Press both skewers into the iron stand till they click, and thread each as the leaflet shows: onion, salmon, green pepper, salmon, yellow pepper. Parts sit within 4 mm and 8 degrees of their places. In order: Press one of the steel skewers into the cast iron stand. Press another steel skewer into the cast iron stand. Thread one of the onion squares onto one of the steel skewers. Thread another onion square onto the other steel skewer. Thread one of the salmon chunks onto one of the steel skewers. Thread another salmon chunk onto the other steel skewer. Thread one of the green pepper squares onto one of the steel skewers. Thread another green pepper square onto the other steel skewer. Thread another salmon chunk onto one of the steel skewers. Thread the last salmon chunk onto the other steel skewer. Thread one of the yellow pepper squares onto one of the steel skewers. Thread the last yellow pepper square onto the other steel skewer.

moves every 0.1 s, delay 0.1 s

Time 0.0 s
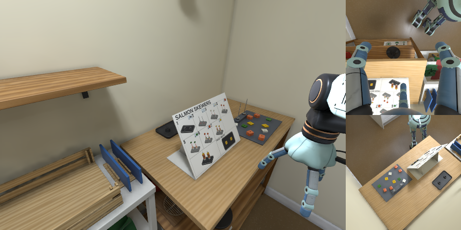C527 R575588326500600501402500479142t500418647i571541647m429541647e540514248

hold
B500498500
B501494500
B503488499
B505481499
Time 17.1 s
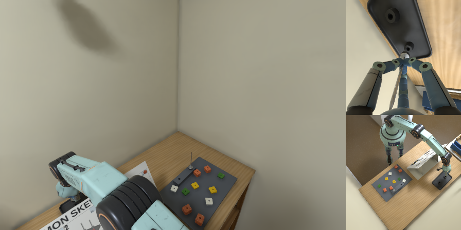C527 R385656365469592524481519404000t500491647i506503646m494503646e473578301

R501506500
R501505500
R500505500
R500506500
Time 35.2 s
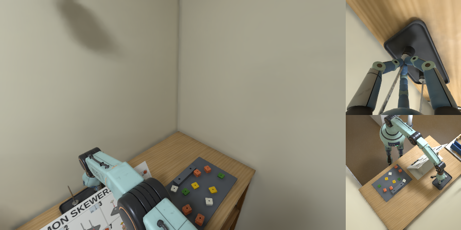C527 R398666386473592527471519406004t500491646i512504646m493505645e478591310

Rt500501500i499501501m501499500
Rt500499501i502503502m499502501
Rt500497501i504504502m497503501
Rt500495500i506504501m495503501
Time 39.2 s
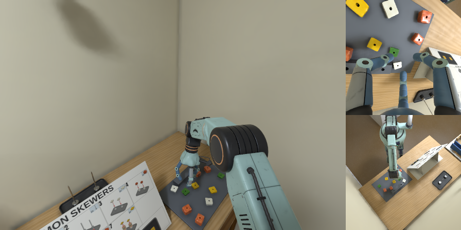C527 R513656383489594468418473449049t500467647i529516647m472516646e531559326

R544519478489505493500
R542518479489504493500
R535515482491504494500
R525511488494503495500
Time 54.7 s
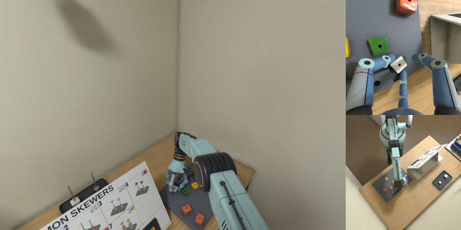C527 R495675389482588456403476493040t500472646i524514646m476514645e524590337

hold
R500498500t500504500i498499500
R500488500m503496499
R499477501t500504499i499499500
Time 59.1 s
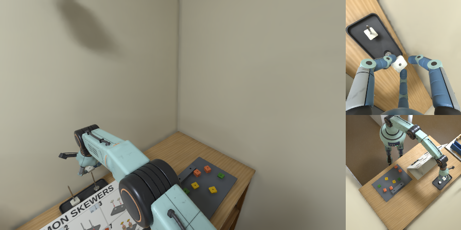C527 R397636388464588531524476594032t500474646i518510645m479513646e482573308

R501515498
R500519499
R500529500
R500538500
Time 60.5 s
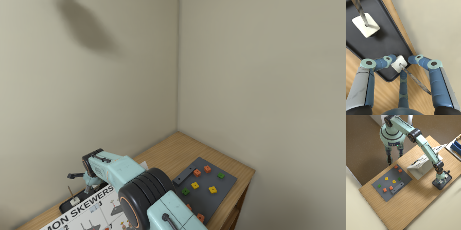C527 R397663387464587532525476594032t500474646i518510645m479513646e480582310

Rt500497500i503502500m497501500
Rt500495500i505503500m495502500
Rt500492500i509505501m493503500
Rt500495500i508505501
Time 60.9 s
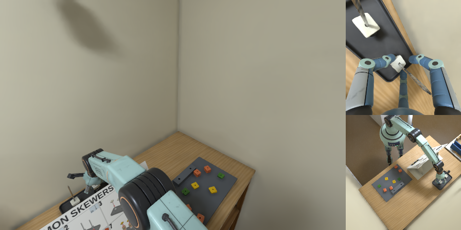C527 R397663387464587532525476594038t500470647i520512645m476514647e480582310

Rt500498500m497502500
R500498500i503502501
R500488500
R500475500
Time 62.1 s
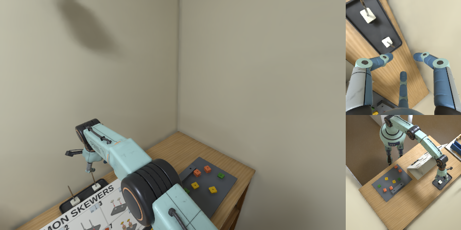C527 R408633392477592533521472594052t500466647i529517647m471517647e484573310

R547507522498500492500
R547509521498500492500
R548510520499500491500
R547510518499500492500
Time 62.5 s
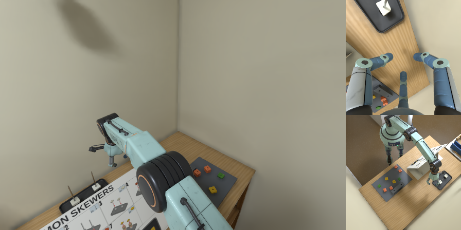C527 R429636402488594531517471594052t500466647i529517647m471517647e490572315

R549512516499500492500
R549512514499499492500
R549512511499499492500
R549513509499500492500
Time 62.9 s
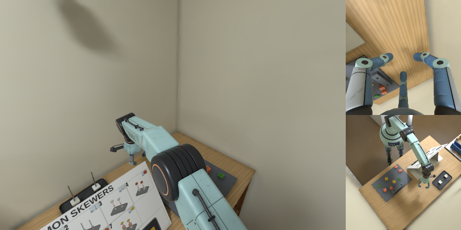C527 R450641409499596529513471595052t500466647i529517647m471517647e498569319

R550513508499500492500
R550513507499500492500
R549513506499500492500
R548513507499500492500
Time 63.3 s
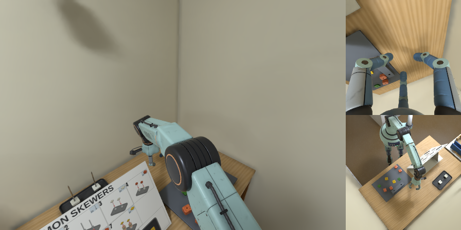C527 R473647413510595528509471595052t500466647i529517647m471517647e506565321

R550514507499500492500
R550514506499500493500
R549513506499500493500
R549513507499500492500
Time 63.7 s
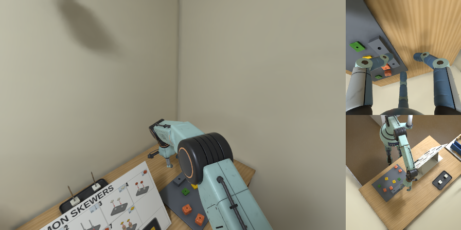C527 R495653416521594527505472596052t500466647i529517647m471517647e513564324

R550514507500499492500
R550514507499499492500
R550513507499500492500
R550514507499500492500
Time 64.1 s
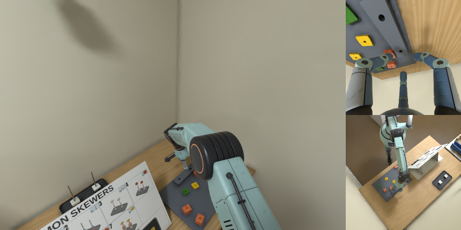C527 R517659419531592526501473596052t500466647i529517647m471517647e520565327

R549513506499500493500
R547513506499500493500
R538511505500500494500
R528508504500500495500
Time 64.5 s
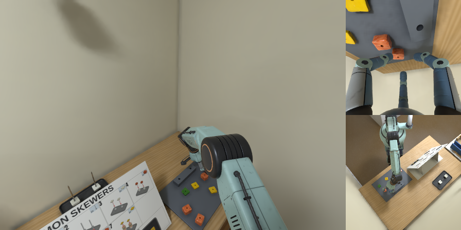C527 R539665422541588524498474597052t500466647i529517647m471517647e528570331

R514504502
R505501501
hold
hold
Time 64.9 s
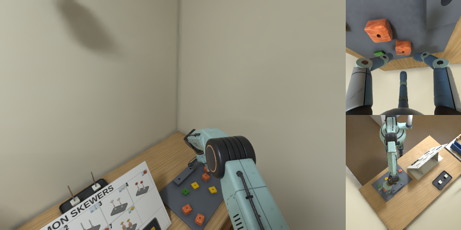C527 R547667423544586524497475597052t500466647i529517647m471517647e530572332

R500506500502500501500
R501512499503501502500
R502512499
R501509500501500500500
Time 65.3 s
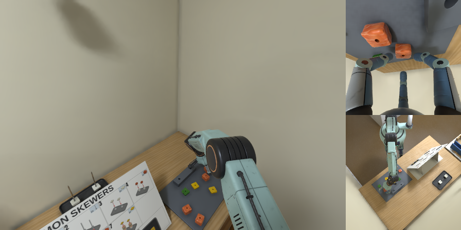C527 R547670423543586526499472596052t500466647i529517647m471517647e531572332

hold
hold
hold
hold
Rt500512500i490494500m510494500
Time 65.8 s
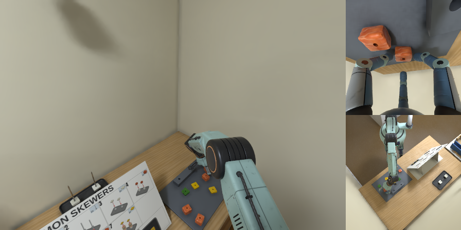C527 R547672423543586527498471596052t500466647i529517647m471517647e531573333

Rt500504499i496498499m504498499
Rt500504500i497498500m503498500
Rt500501500i499500500m502499500
Rt500506499i495497499m505497499
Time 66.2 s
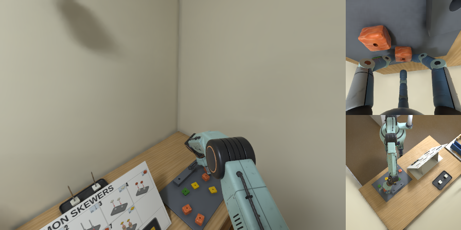C527 R547672423543586526498471596041t500471647i525514646m476514646e531573333

Rt500508498i490494497m509495497
Rt500510496i488492495m511494495
hold
R500494500t500509497i491491496m505497498
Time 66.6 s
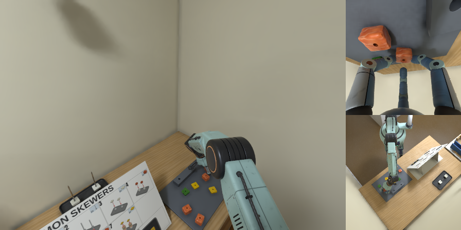C527 R547672423543586526498471596029t500475646i521515646m485509643e531573333

R500482500i492490496
R494472499499498501500i493489496
R483466497498495501500
R472467494496491502500
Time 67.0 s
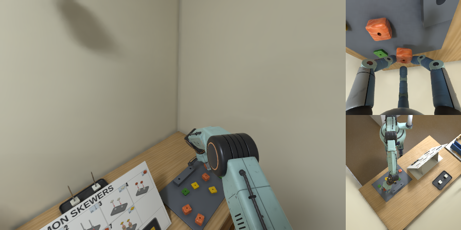C527 R545663422542587527496472596026t500476646i520515646m489507642e531568331

R462469493494487502500
R456472492494485503500
R454472492494485503500i494488496
R455472492495485503500
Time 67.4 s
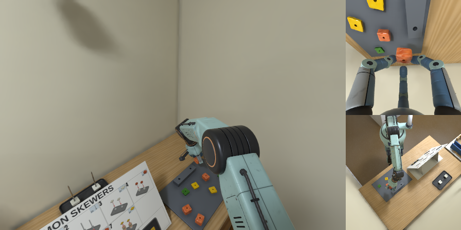C527 R528650419534590528478479595026t500475646i520515646m489507642e526559325

R454471492495484503500
R454472491495484503500
R454472492496484503500
R455472492496484503500
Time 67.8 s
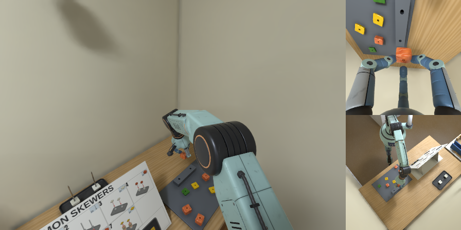C527 R507638415524593528457484589026t500475646i521514646m489507642e520554320

R455471492497483503500
R455472492497483503500
R455473492498484503500
R454474492498484503500
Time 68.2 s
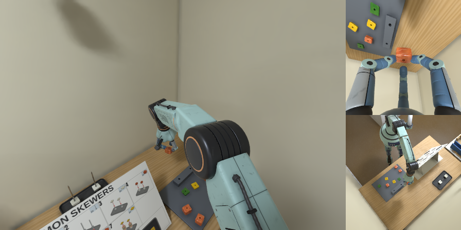C527 R487625412513595528436486576026t500475646i521514646m489507642e515551316

R454476490499484503500
R454482488499484503500
R453487487500483503500
R453493485500483503500
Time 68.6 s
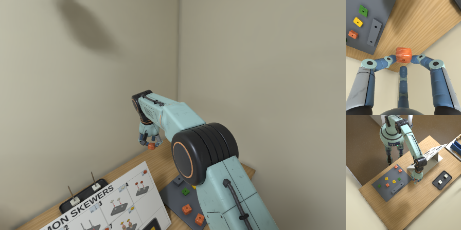C527 R466616407502596529420484558026t500475646i521514646m489507642e509552314

R453499482500483503500i494488496
R452505480501483503500
R452509479502484503500
R453511479502484503500
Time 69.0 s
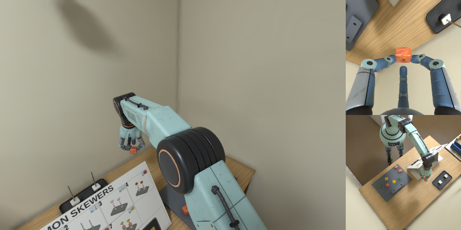C527 R445616399491595529409480536026t500475646i522513646m489507642e502553310

R453512478502483503500
R452513477503483503500
R453513478503484503500
R453512478504484503500
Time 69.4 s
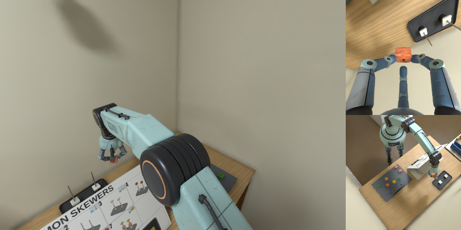C527 R424621389480594529404476511026t500475646i522513646m489507642e495554306

R453512478504484503500
R454512478504485503500
R453512478505485503500
R452513478506484503500
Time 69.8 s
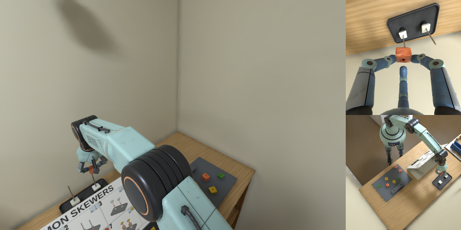C527 R403627379470591529405473487026t500475646i522513646m489507642e487559303

R452513478506484503500
R459511481505487503500
R467509485505489502500
R479505491503493502500
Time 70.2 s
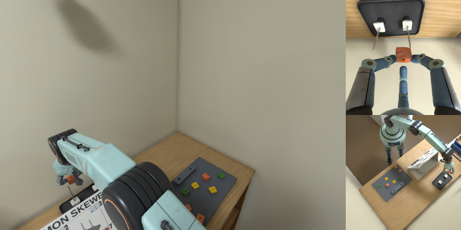C527 R384632370461587529411472465026t500475646i522513646m489507642e478568300

R491502496
hold
hold
hold
R503501499499499498500
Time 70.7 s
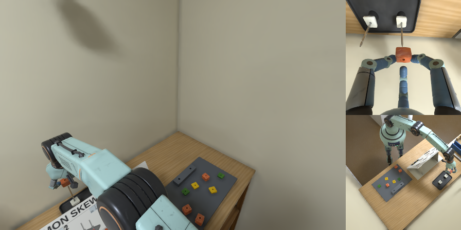C527 R380633369458586529413471460026t500475646i522513646m489507642e475571299

R505502497497498495500
R503505498497499496500
R501509499499500498500
R501514499
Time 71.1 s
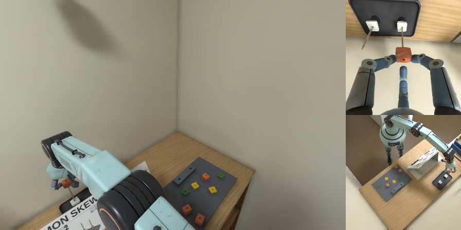C527 R381634368462589526412474460026t500475646i522513646m489507642e475574300

R500519499
R500530500
R499543501
R498544502
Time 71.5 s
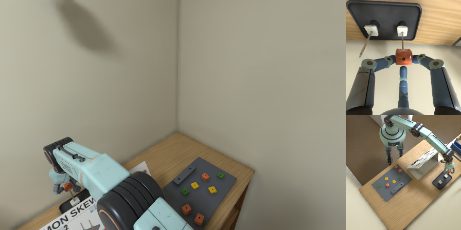C527 R381641368463589526412475460026t500476646i522513646m489507642e473575301

R499539501
R500528500
R499518500
R499508501i490492496
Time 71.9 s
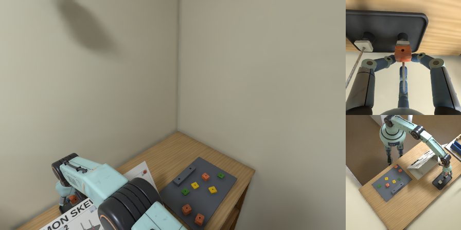C527 R381658367463589525412475460027t500475646i524511646m489507642e473581302

hold
hold
hold
R500493500
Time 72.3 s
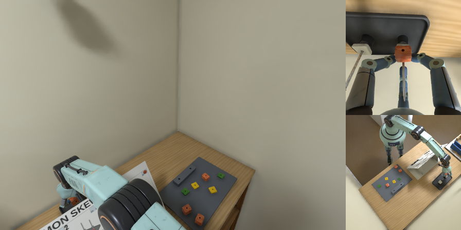C527 R381660368463589526412475460027t500475646i524512646m489507642e472582302

R500484500
R500473500
R500467500
R500464500
